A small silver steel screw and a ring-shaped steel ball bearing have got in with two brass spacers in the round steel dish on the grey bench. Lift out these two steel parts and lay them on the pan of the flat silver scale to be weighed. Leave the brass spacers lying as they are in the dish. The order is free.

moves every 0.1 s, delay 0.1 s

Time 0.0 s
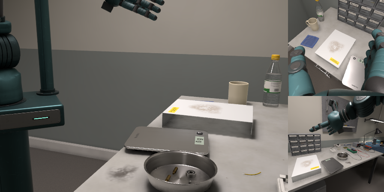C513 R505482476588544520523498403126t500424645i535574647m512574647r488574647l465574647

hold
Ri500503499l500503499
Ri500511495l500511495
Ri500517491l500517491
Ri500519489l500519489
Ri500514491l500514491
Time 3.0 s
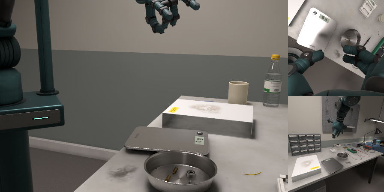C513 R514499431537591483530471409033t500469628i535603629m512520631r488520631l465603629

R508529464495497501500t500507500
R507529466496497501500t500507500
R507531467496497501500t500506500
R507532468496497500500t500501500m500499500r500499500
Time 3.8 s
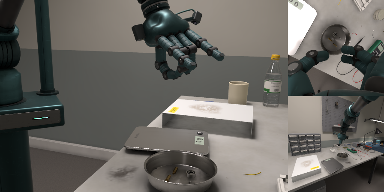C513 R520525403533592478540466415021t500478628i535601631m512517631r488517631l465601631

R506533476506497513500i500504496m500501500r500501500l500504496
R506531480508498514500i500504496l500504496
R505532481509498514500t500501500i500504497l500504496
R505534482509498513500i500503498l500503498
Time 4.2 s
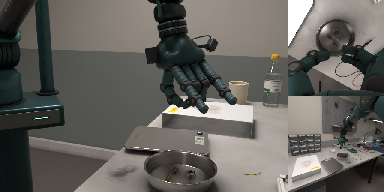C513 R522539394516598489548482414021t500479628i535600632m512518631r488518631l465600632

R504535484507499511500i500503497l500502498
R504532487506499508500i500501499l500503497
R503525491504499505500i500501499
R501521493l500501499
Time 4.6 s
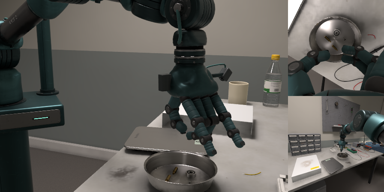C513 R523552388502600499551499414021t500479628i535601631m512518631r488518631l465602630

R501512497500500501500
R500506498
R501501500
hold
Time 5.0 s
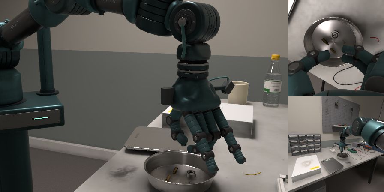C513 R523557387500600500551500414021t500479628i535601630m512518631r488518631l465602629

hold
R503510504498500498500
R506520507496500497500
R505526507496500498500
R503527503496500498500
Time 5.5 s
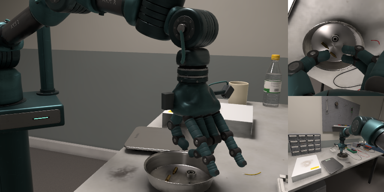C513 R525561388502600497551497414021t500479628i535601630m512518631r488518631l465602629

R501523500
R500517500
R500512500
R500508500
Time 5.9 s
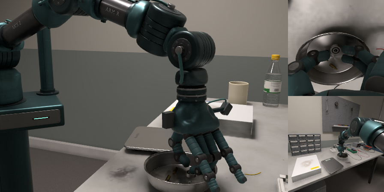C513 R526570389504600494551493414021t500479628i535601630m512518631r488518631l465602629

R500504500
hold
hold
Rt500501500i500501499m500499500r500499500
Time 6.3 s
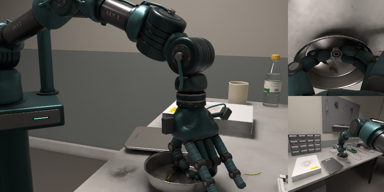C513 R525572389504600494551493414021t500479628i535601630m512518631r488518631l465602629

Rt500505500m500495500r500495500
hold
Rm500495500r500495500
Rt500499500m500495500r500499500
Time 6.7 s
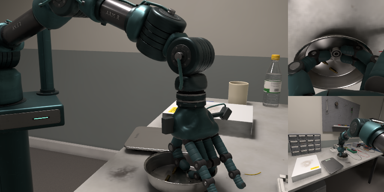C513 R525572389504600494551493414015t500482628i535601631m512515631r488515631l465602629

Rt500499500m500499500
Rt500501499i500500499m500499499r500498499l500497503
Ri500498501l500494505
Rt500503499i500497502m500499499r500497499
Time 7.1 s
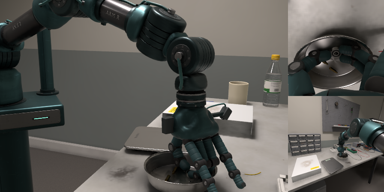C513 R525572389504600494551493414014t500482628i535600631m512513631r488514631l465602629

Rt500502499i500499501l500495504
Ri500501499l500495504
Rl500495504
R500500500i500501499
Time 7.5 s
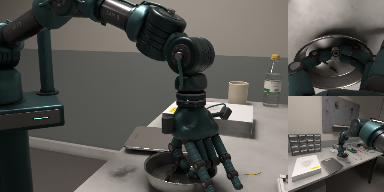C513 R525572389504600494551493414013t500482628i535595636m512513631r488514631l465596635

R500498500i500498501l500498501
R500495500i500497502
R500491500
R500487500i500497502r500498499l500499501
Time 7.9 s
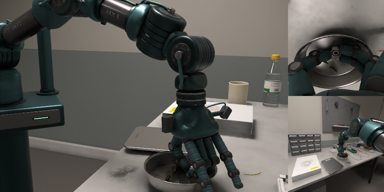C513 R525571389504600494551493414013t500482628i535594636m512513631r488514631l465592638

R500482500
R500478500
R500474500
R500478500l500501499
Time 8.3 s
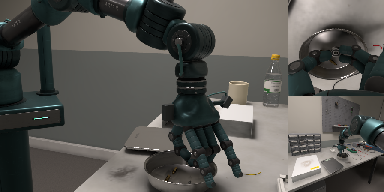C513 R525565389504600494551493414013t500482628i535592638m512513631r488514631l465591638

R500488500
hold
R500500500m500498499l500499500
hold
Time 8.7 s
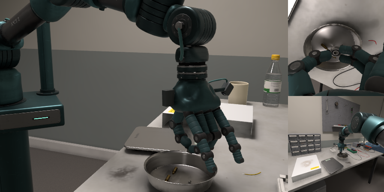C513 R525559389504600494551493414013t500482628i535591638m512513631r488514631l465592638

R500500501
R497494507499499498500
R494488515498497496500
R490487523495494493500
R488492528493492490500
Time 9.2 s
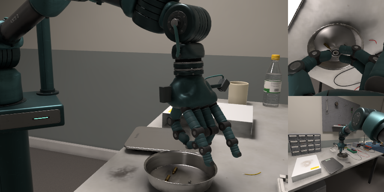C513 R524556392507599492552490415013t500482628i535591638m512513631r488514631l465590638

R487493531492490489500
R487495529492488489500
R487496529492486492500
R487497530493485494500
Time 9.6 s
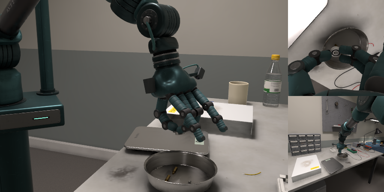C513 R520553403523596484561473426013t500482628i535591638m512513631r488513631l465590638

R487499531494484498500
R487501531495483502500
R488504530498483505500
R489505529500483507500
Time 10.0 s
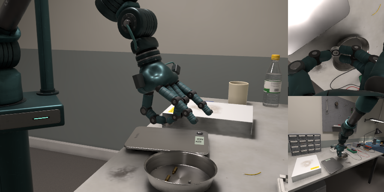C513 R515553416531593481575464444013t500482628i535591638m512513631r488513631l465590638

R489508527502485510500
R490510527503486511500
R490515528505487512500
R490519527506488513500
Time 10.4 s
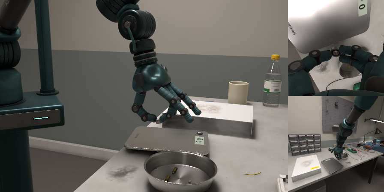C513 R510556428522597489589475462013t500482628i535591638m512513631r488513631l465590638

R492523523505491511500
R494525517503495506500
R496524510502498503500
R498518505501499501500
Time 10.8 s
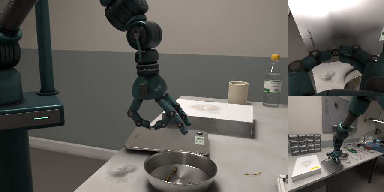C513 R506565438509600497596490474013t500482628i535591638m512513631r488513631l465590638

R500512502
R500508500
R500504500
hold
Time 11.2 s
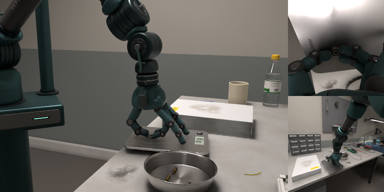C513 R506571439508600498596491474013t500482628i535591638m512513631r488514631l465590638

R500501500
hold
hold
Rt500501500m500499499r500499499
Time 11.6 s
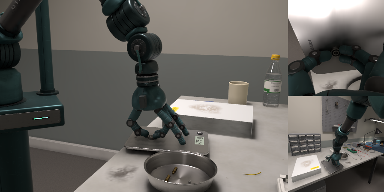C513 R506571439508600498596491474013t500482628i535591638m512513631r488514631l465590638

Rt500501500m500499500r500499500
Rt500499500m500501500r500501500
hold
Rt500498500m500502500r500502500
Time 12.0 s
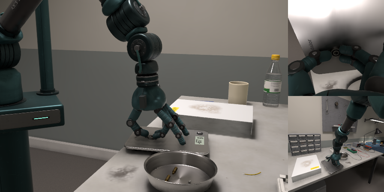C513 R506571439508600498596491474013t500482628i535591638m512514631r488514631l465590638

Rt500498500m500502500r500502500
Rt500497500i500503498m500505500r500505500l500503498
Rt500498500i500507495m500504500r500504500l500507495
Ri500509494l500508494
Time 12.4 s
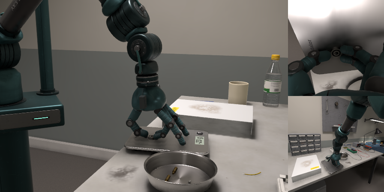C513 R506571439508600498596491474017t500480628i535592638m512516631r488516631l465591638

Ri500508494l500507495
R500498500i500505496l500505496
R500494500l500504497
R500488498t500500501l500503497
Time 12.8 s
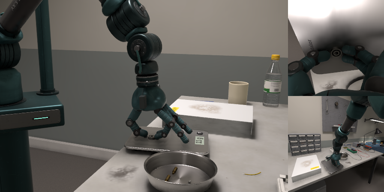C513 R506571439508600498596491474021t500479628i535601631m512519631r488519631l465599632

R502480495i500501499
R504474489498498497500l500502499
R507472478495494494500
R508473470492491491500
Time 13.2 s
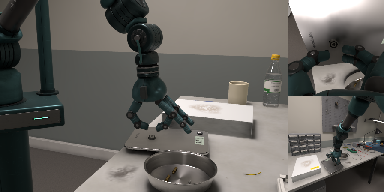C513 R507564437510599497596490475022t500479628i535602630m512519631r488519631l465602629

R509480469490489490500i500502498
R509486469489487491500
R509492469489486493500
R510494468490486495500
